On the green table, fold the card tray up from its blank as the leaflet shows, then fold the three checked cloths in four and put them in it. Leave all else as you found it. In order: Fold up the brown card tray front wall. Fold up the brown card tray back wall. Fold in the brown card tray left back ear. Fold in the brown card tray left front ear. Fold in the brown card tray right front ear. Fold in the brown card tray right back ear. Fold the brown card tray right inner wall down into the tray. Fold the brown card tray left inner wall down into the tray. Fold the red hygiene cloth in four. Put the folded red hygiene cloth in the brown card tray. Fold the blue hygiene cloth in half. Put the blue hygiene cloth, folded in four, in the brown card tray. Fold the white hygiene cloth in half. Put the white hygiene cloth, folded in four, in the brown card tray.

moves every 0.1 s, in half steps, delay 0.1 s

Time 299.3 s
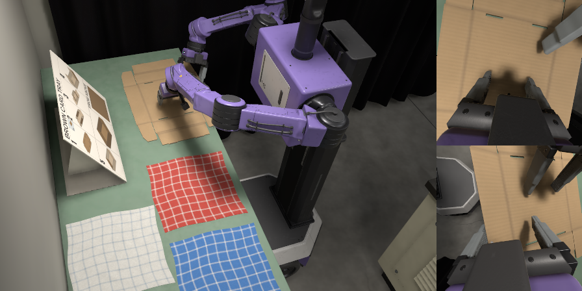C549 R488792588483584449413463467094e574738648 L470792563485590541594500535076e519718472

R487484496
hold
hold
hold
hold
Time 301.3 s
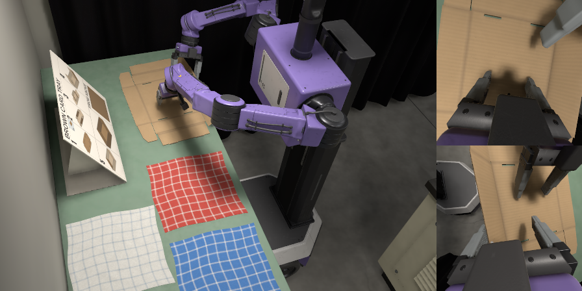C549 R483784587488586450412468466094e564735652 L469792562484590541593500536076e519717472

hold
L500506502
R498500498 L500510502
R489500496500498498500 L500512502
R477500494501496494500 L500516502
R468498491504496487500
R464498490507498483500
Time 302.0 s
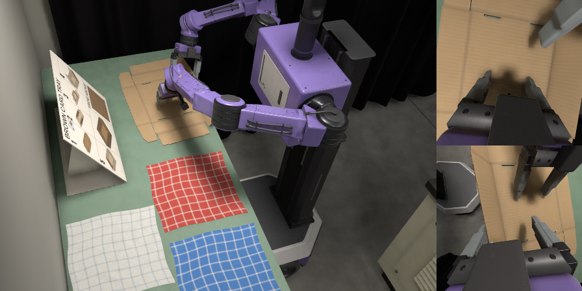C549 R482784586490586450412469464094e562734652 L469792562484590541593500536076e519717472

R463498488509500480500
R463500488509500480500
R463504488509500480500
R468506489507500483500
R476506492506500489500
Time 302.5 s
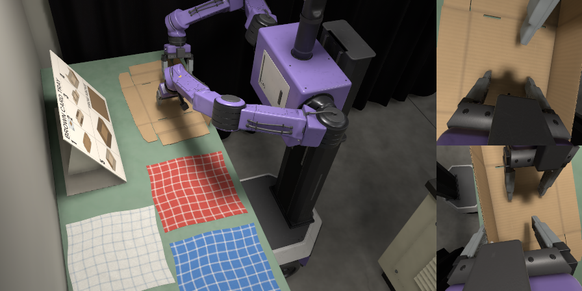C549 R476783584504589455409485462094e544728653 L469792562484590541593500536076e519717472

hold
hold
hold
R487504498501500496500
R481504495503500491500
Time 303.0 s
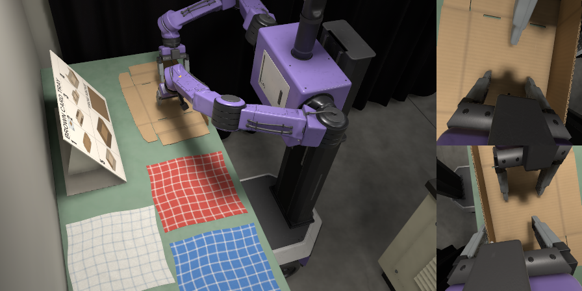C549 R473783583509590458408492462094e537726652 L469792562484590541593500536076e519717472

R476504492504500489500
R478502492505500491500
R483500495
hold
hold
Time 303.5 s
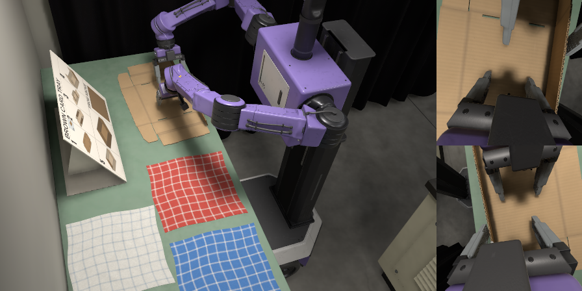C549 R470784582516591461408499461094e530724651 L469792562484590541593500536076e519717472

hold
R502500502500500500500
R509500506
R516498507
R518500509
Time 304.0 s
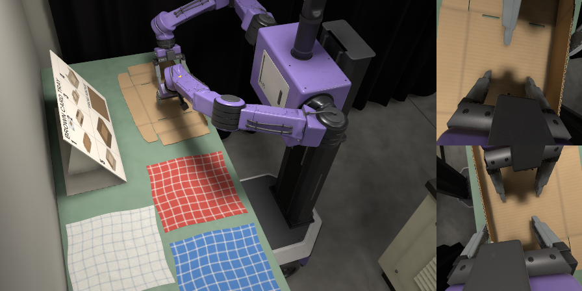C549 R471784582516591461408500462094e531724651 L469792562484590541593500536076e519717472

R518500509
R518500509
hold
R505500505
hold
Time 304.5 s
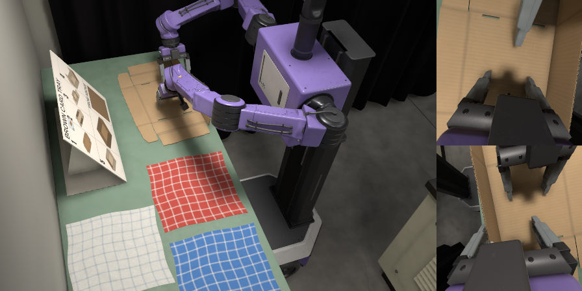C549 R475784584516591461408499461094e536726652 L469792562484590541593500536076e519717472

hold
hold
R487496494500498498500
R478492490500496498500
R469494485
R469498487
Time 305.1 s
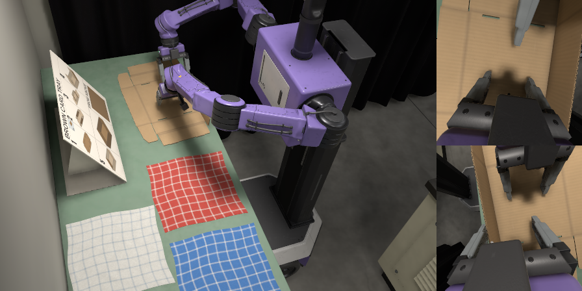C549 R474783583517591461408500461094e534725652 L469792562484590541593500536076e519717472

R472504489
R474506490
R476508490
R478510492
R481510493
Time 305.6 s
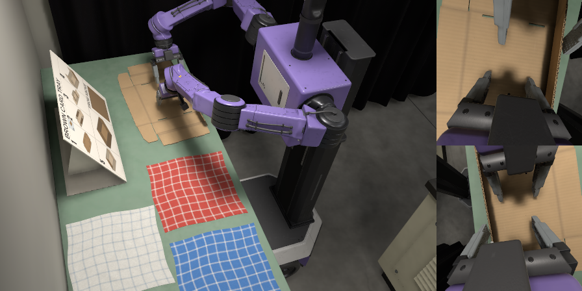C549 R469783581518591461408501460094e527723650 L469792562484590541593500536076e519717472

R485508495
R489506496
hold
hold
hold
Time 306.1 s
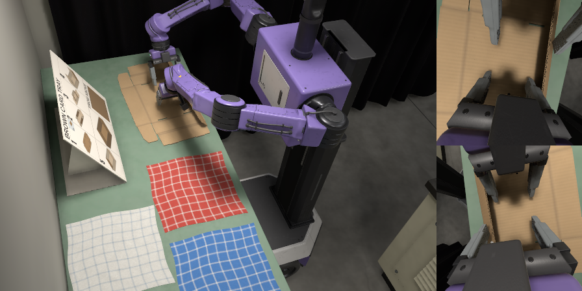C549 R467784580518591462408501460094e525723649 L469792562484590541593500536076e519717472

R503498504498500500496
R512494508498500502491 L502514502
R520492511501500504500 L502512502
R524496512505500503493 L504508501
R533502512509500505500 L506486491
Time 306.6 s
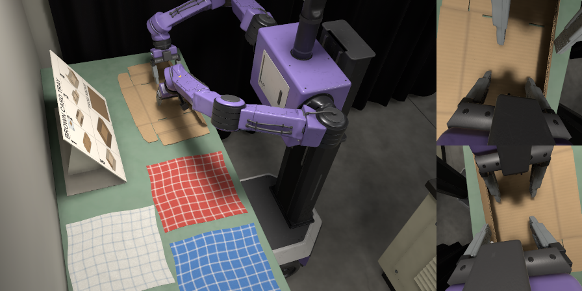C549 R468783581517591461408500460085e527723650 L469792562484590541593500536076e519717472

R539508511513500506491 L511462480
R546512510518500509500 L510440466
R550514505520500509491 L516436452e504456440
R547516500520498511500 L521444437
R540516495522498508492 L525454424
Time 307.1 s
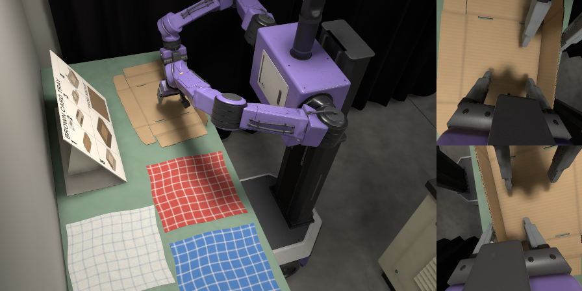C549 R477785583512595471408499460061e535726652 L471785557484590541593501536076e520710465

R534516488522500510500 L528462408
R532516484522500508493 L532466395e528464394
R529516479520500509500 L536470384e537470386
R526516475519500507495 L539476377e545478384
R522514474517500507500 L538484380e551484389
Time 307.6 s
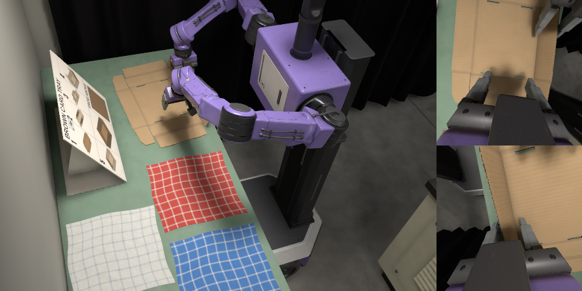C549 R484788581505599486409499459046e536725652 L478776538483590541593501536076e525701444

R520514474515500505495 L536490384e555490399
R516512475513500506500 L534494394e557494409
R512510478511500506500 L530496405e553500422
R507508484 L521498437
L511502468
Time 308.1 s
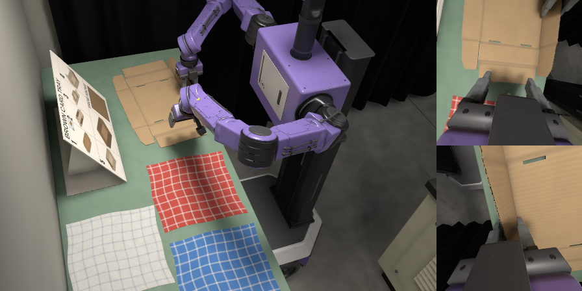C549 R489791576500600498409499459036e528724650 L485773514483590541593501536076e537699423

R502502498
hold
L500500500500500498500
hold
hold
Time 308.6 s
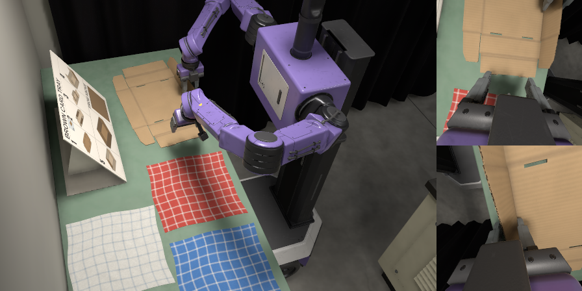C549 R489792575500600499409499459036e526723649 L487773510484590541593500536076e539699420

hold
hold
R496500499502496500495
R491500495504494499500
R487500494504494499495
